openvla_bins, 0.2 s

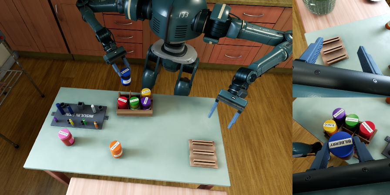R -115 -138 991, 49 84 22, -73 54 -42, 52. L 308 96 783, -45 88 13, -82 -47 34, 76. Base. Camera 909, 1 -60 -80

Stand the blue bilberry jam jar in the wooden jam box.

137 135 123 128 128 128 96 128 128 128 128 128 128 177 128 128 128
